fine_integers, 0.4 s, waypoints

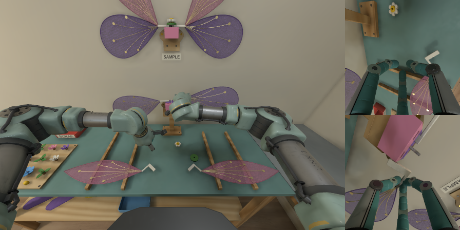R 699 -58 305, 96 -11 -26, 27 12 95, 1, tips 0 -12 147, 5 5 144, -5 5 146. L 516 118 141, 40 -6 -92, -77 -57 -29, 20, tips 0 18 147, 15 -9 147, -15 -9 146. Base. Head 0 34. Camera 115 1 594, 82 0 -57, 0 -100 0
69910,-5768,30455,13394,13990,8996,108,0,-1189,14673,494,488,14417,-490,471,14594,51583,11808,14075,-26102,13783,-5831,1986,0,1825,14660,1509,-932,14686,-1548,-879,14638,0,0,0,-7,6020

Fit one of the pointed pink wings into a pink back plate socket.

72444,-4086,32762,12048,12744,10181,2379,0,1302,13110,-1831,-1077,12412,2151,-1258,12211,44976,14648,8630,-29335,11217,-143,1993,0,1836,14647,1563,-963,14626,-1565,-880,14638,6,7,1,-5,6021
